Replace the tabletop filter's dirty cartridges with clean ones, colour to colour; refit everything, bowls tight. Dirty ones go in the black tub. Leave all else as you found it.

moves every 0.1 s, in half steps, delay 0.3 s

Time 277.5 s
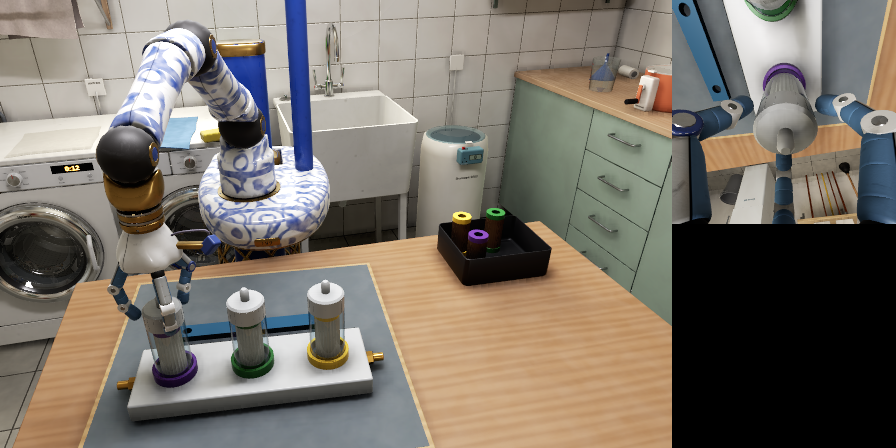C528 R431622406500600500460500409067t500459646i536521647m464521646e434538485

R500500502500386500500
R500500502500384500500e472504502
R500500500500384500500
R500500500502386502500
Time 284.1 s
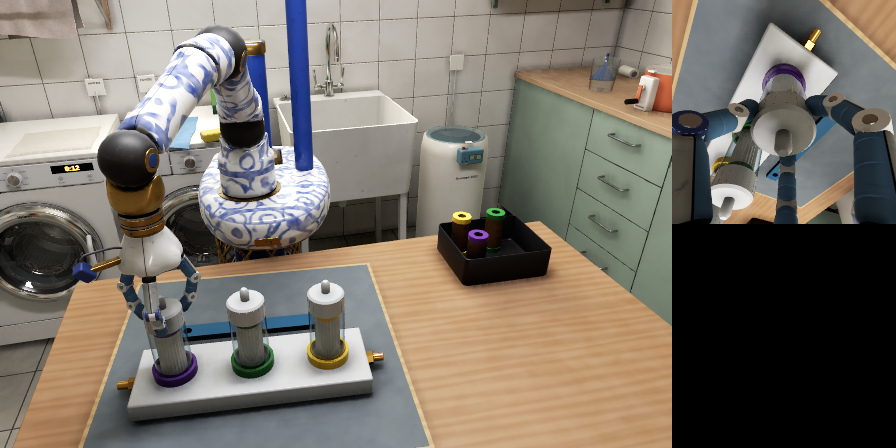C528 R431623406500600500482500598050t500466645i531512645m475520645e448540483

R498500500500498500500t500499500i500499500m501500500
R500500500500494500500i501500500m499500500
R500500500500494500500t500499500i501500500m499500500
R500502500500494500500t500499500i501500500m499500500
R500500500500492500500t500498500i502501500m498501500
R498500500500490500500t500493500i505505500m492502500
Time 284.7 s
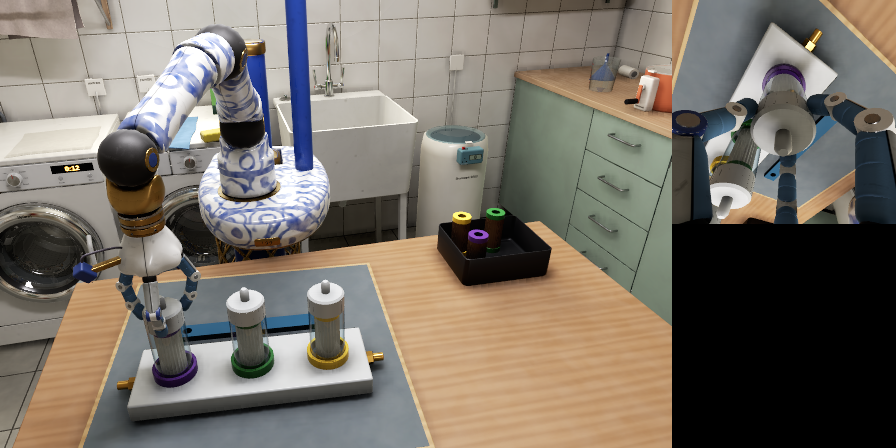C528 R430623406500600500479500598055t500464646i533514646m473521646e448540483

R498500500500490500500t500493501i504506501m491501501
R500488500t500496501i503506501
R500468502m497499500
R500444502500498500500i500502500
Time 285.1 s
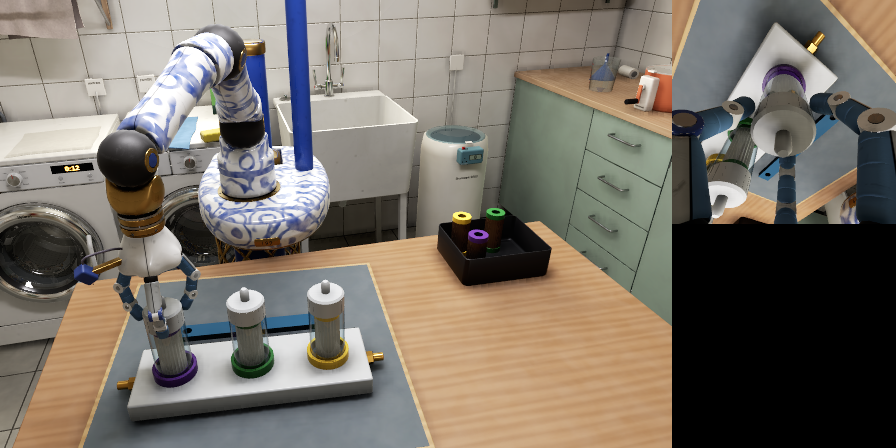C528 R430623406500600500473500596064t500459646i536516646m468522646e447540483

R502424502
R507424509502480500500m499500500
R517444521502448500500
R524468532500422500500
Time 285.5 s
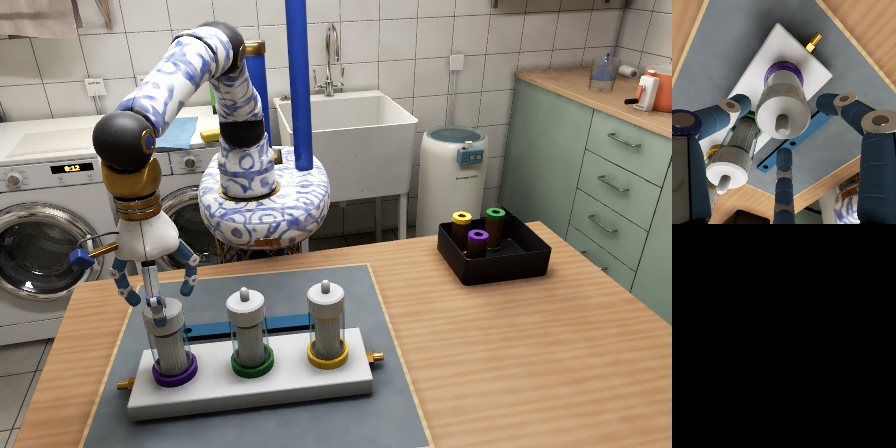C528 R430615406500600499471501596070t500457647i537521647m464522646e447538485

R529490538500408500500
R531502540500404500500
R531506538500402500500
R529504540502402502500
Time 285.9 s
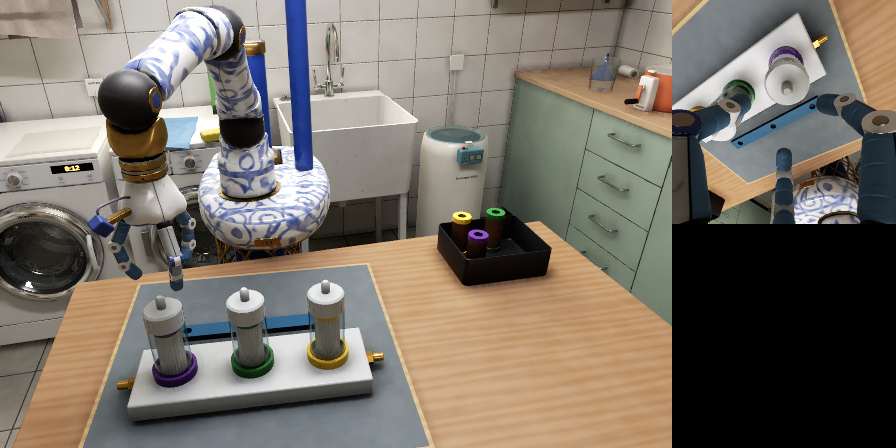C528 R434605411500600500435501576070t500457647i537521647m463521646e447532490

R529502540502402502500
R531502540502402500500
R531506538500400498500
R531514538500400500500
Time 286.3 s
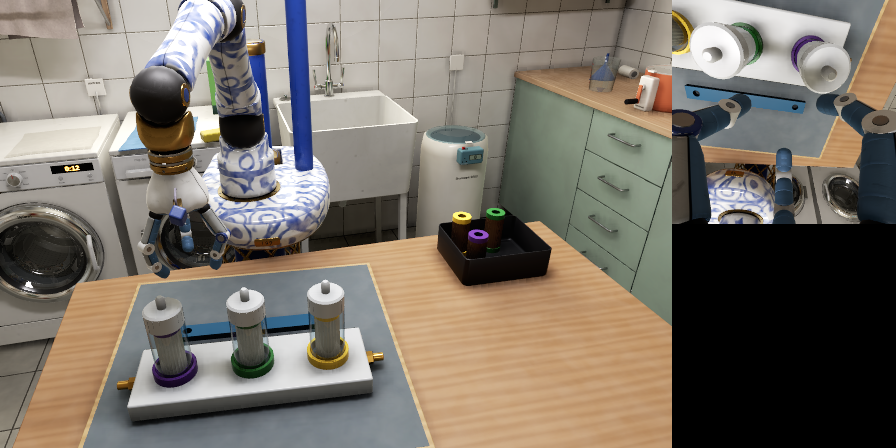C528 R441606420499600500401499515070t500457647i537521647m463521646e446525498

R531522540502402500500
R531532540502402500500
R529544538502402500500
R529562538502404500500
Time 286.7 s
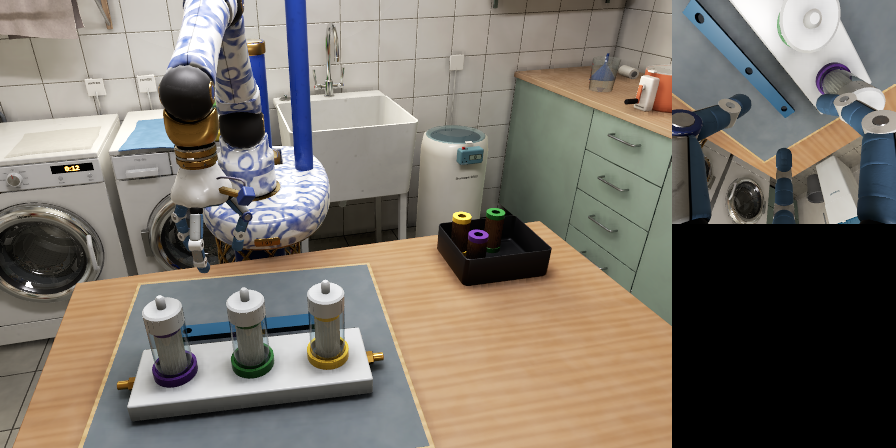C528 R447608428500600499417499445070t500457647i537521647m463522646e445520505

R531586536500406500500e489504491
R526600532500418500500
R518604523500438500500
R513592515500462500500
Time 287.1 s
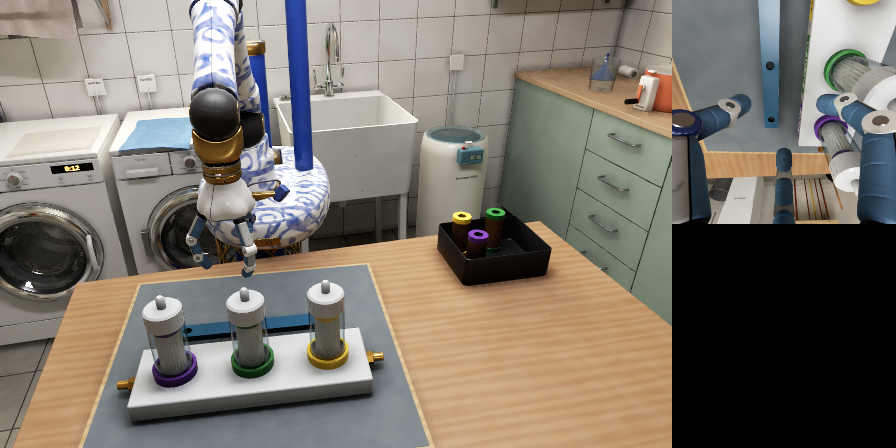C528 R454620436500600500473500404070t500457647i537521647m463521646e444518508

R506566506500484498500
R502538502500494498500
R500514500500500500500
R500502500
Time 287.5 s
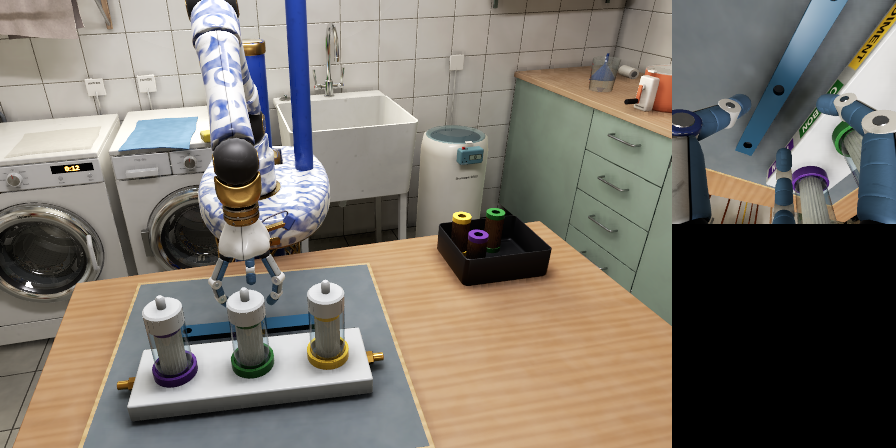C528 R458640441500600500512500401070t500457647i537521647m463521646e443522502

hold
hold
R500514500t500501500
R502532500t500508499i490494498m510494498
